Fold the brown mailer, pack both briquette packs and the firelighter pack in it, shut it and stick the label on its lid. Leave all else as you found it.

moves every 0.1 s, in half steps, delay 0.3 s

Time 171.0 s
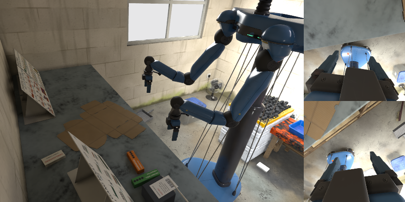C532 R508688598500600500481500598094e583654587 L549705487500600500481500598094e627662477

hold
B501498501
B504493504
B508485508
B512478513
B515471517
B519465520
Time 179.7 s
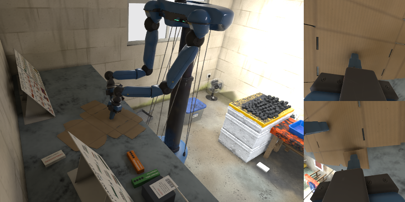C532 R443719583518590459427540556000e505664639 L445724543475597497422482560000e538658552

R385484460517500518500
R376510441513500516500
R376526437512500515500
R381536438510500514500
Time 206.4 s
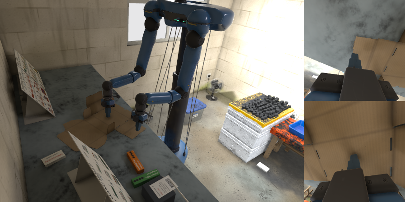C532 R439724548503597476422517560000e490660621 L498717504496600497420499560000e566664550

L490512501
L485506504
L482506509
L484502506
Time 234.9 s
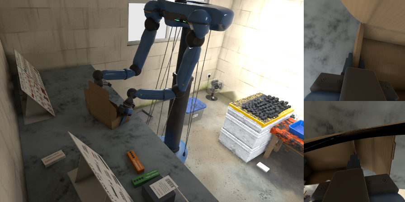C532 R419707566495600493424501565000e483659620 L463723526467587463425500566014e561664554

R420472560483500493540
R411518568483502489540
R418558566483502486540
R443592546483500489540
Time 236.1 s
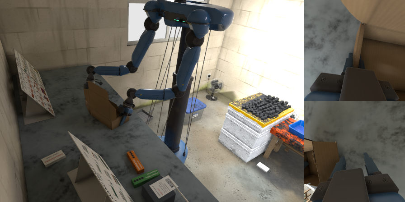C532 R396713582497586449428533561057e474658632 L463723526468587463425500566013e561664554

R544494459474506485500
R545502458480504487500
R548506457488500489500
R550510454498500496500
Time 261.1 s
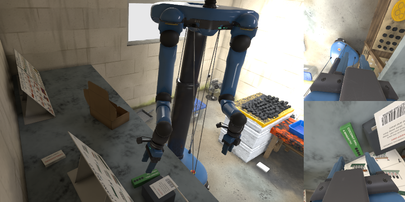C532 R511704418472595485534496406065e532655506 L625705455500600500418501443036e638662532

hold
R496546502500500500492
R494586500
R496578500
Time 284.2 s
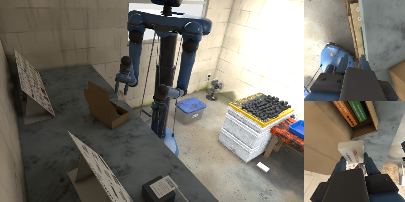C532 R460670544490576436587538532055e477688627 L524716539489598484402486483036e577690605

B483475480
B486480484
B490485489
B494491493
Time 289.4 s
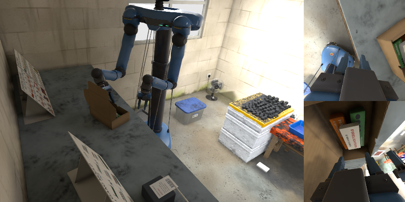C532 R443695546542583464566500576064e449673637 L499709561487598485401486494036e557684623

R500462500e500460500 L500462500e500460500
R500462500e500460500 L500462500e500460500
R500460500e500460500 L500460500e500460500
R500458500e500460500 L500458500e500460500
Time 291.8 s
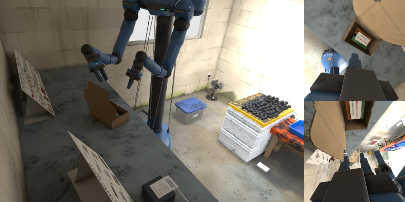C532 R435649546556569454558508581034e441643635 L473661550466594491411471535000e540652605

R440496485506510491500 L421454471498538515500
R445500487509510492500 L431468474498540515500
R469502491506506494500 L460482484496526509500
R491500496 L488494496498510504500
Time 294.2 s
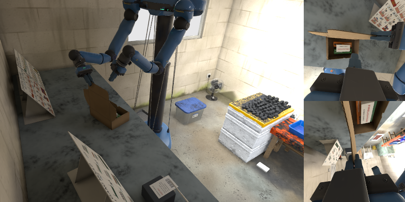C532 R417657542557564449565502576007e431637633 L447646541451587505439462569000e523637586

R516508518467500530500 L500502500
R524514528452500541500 L497512499
R528518530442500547500 L496526498
R528526530439502549500 L493536493
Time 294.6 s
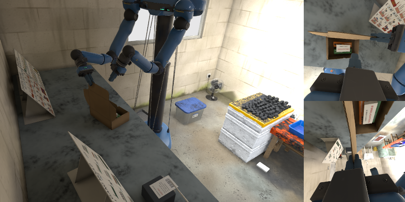C532 R418657543552564443565514575006e433640635 L447646540451587505439462569000e523637586

R523530526442502547510 L491540489
R511524514465500531509 L488534488
R501514502487500510526 L489524490
L493514492
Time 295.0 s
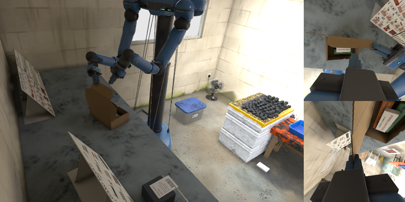C532 R424659550531549418550565558006e449653655 L447652540451587505439462570000e523638587

hold
hold
hold
hold
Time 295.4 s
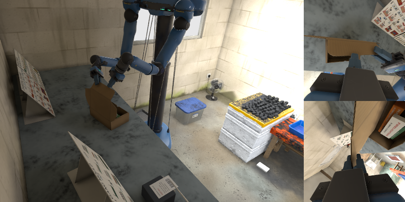C532 R424661550526543413543575550016e455656663 L445656538451587505439461570000e524639588

R502496503500500500540
R521470522500500500540
R532448537505500497540 L501508502500500500500
R514462515522500482500 L508522509494500506500
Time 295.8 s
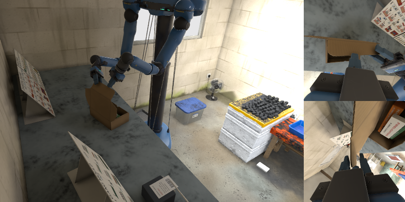C532 R425661551526543413544575550039e455656663 L445656538451587505439462570000e524639588

R487490482541500463500 L513538518487500510500
R471502464550500455500 L512550516486500511500
R466506460553500456500 L507556508487500510500
R465512462551498457500 L502558503489500509500
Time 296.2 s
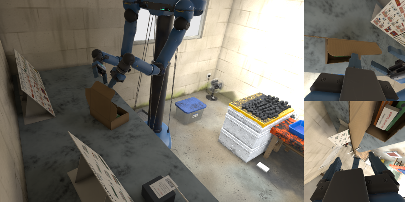C532 R428654555531549419550564558086e456656664 L446657540448585502441462571000e525641589

R470522467546498460500 L498556501489500509500
R481538481528500476500 L495550496493500507500
R493554493510502494500 L490546492496500505500
R496566498 L487538487500500500500
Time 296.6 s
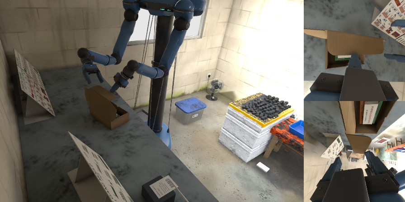C532 R421656547551563441564518575086e440646643 L448669541441581494444465575000e534648599

R496566498 L486530485504500495500
R493558497 L481520481509500492500
R495548496500500500460 L481514481513500490500
R496528498500500500460 L487506487
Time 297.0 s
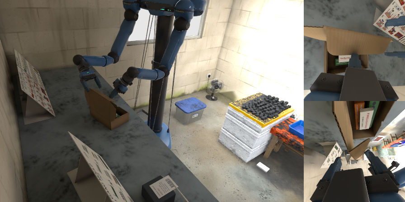C532 R420668545555564447565507575086e435642638 L446677539439579492444465575000e535649600

R499508498500500500460
R501498502500500500460
R501498502498500501460
R500500500498500501460
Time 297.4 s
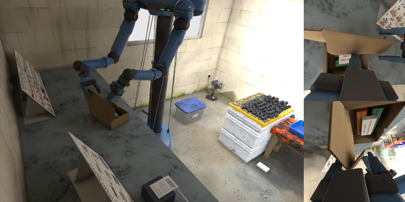C532 R419677544555564447565507575073e436642639 L443680536444582497443463573000e530645595

R500500500500500500490
R499502498500500500490
R499502498500500500490
R500500500500500500492
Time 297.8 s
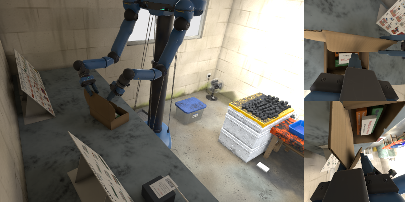C532 R419676544555564446565507576031e436642639 L443680536443582497443463573000e530645595

R501500502501500502490
R500500500499502503490
R500500500498502501494
R500500500498500501495
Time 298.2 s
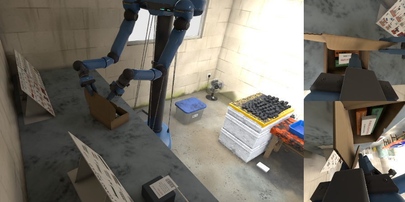C532 R419677544556564447565506576019e435642638 L443680536444582497443463573000e530645595

R500500500500500500495
R499498498500500500495
R499498498498500501495
R500498500498500501495
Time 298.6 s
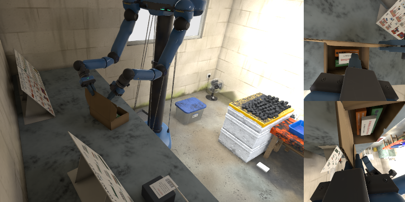C532 R419677544555564447566507575009e436643639 L443680536443582497443463573000e530645595

hold
hold
hold
hold
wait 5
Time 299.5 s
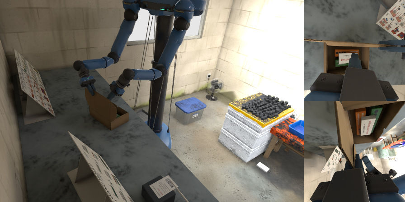C532 R419677544555564447566506575009e436643639 L443680536443582497443463573000e530645595

hold
R498496501
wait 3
R500498500498500501521 L536494490
R500498500498500501540 L570490476
R501496502498500501540 L576492468502500499500
R503488501498500501540 L569494463
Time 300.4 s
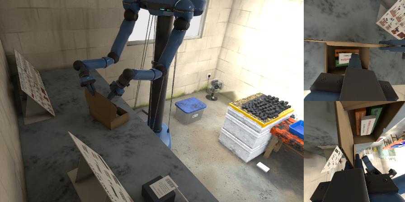C532 R419676544555564447566506575009e436642639 L443680536443582497443463573000e530645595

R500468500498500501540 L564494463
R497446502500500500540 L559494459
R485426514500500500535 L550500444504504495500
R472418524498496504470 L542504427507510493500
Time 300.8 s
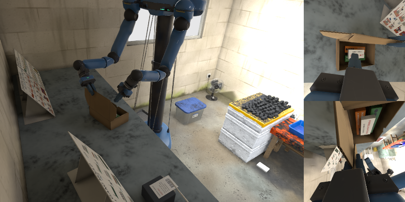C532 R419675544555564446566507575020e436643639 L458678529444583497442463573000e537647594

R466450532490476518500 L538504421509512492500
R466492537483458534500 L532506422509512492500
R467508534482454539500 L504504437509510492500
R470508532482458536500 L474500453508510490500
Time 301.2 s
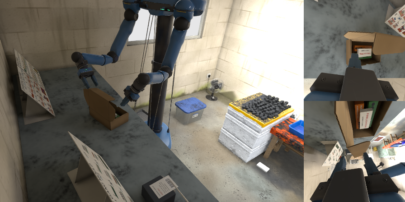C532 R416660547554565446565508576063e433641638 L469678517446584502444462574000e538643584

R470508535481458538500 L468498470506508491500
R465510538480454540500 L484498489504504495500
R459516541477446547480 L496498500
R454528540472438554500
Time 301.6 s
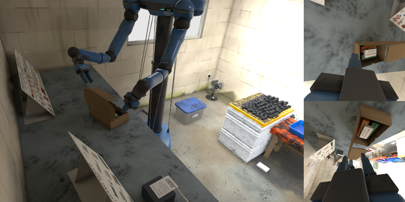C532 R409660554551572454533533589034e430640638 L470679502452587513449460576000e533628567

R448538538470434558500
R443542537471432560500
R456540527474438553500
R480538510482456539500
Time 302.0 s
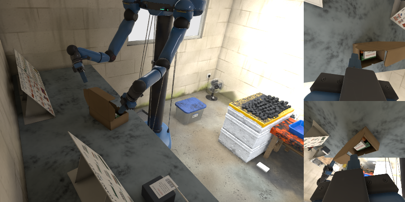C532 R399664563541581459481552583000e429641641 L468679501454587516449460576000e530622563

R498534497486470527500
R505532492488474523500
R506526494493480519500
R503512498496490509500
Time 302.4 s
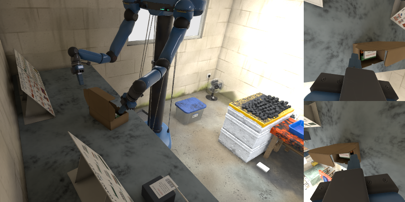C532 R390673569527587458430547553000e431644646 L468679501454587515449460576000e530622563

hold
hold
hold
hold
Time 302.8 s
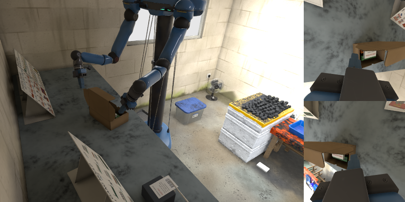C532 R391678567522587456417540539000e434646647 L468679501454587515449460576000e530622563

hold
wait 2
R502500485500502500500 L478498495500502500500
R505498469500504500500 L457496491500504500500
R507498470 L461496498
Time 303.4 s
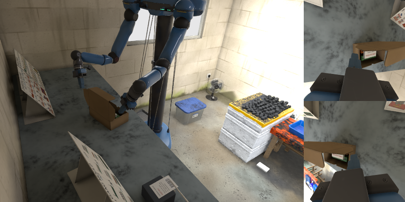C532 R391678567522587456417540539000e434646647 L468679501454587515449460576000e530622563

R514500480500502500500 L478500511
R520500495 L493500519
R524498509 L505500523
R533498515499506498500 L509500534501494502500
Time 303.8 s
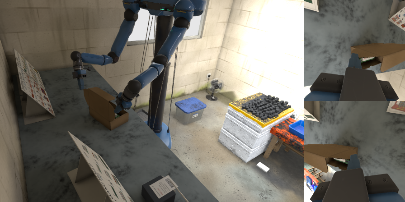C532 R392678562521587456418540541000e434645645 L461679500454587517451459577000e526615560

R541500517499514498500 L512500542501486502500
R548500513497518499500 L508502551501484502500
R552500508497516499500 L501502556501484502500
R549502500499510498500 L493504554
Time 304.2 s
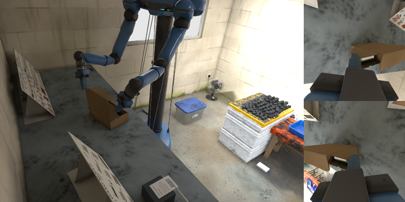C532 R397679564519588456420540545000e437647647 L463679504454588514447460575000e528623565

R547504492 L484504547
R542504484 L477504540
R532502483 L478504532
R503502498 L496502505
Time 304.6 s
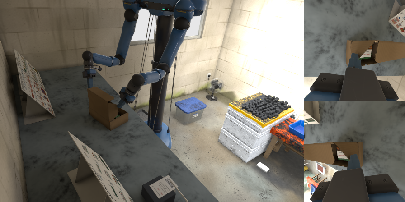C532 R408678566514587453425540552000e446651652 L464678515452587509441460570000e532636577

R473502514 L516502476
R455500518 L523500458
R449498512 L517498452
R449494486 L492494449500498500500
